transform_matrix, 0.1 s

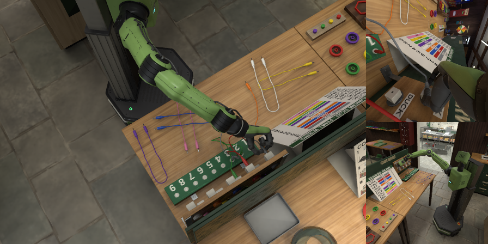R 646 -595 1043, 49 -64 -59, 71 69 -15, 1, tips 18 36 106, 18 58 108, 7 45 63, -10 43 56. Base. Camera 506 -1067 2512, -11 35 -93, 99 16 -6
matrix: -0.503 0.711 0.491 0.646 0.343 0.686 -0.641 -0.595 -0.793 -0.154 -0.589 1.043; gripper: 0.001; thumb: 0.018 0.036 0.106; index: 0.018 0.058 0.108; middle: 0.007 0.045 0.063; ring: -0.010 0.043 0.056
base: 0.000 0.000 0.000

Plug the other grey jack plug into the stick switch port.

matrix: -0.505 0.713 0.486 0.647 0.337 0.682 -0.650 -0.598 -0.795 -0.164 -0.584 1.044; thumb: 0.020 0.056 0.094; index: 0.022 0.039 0.095
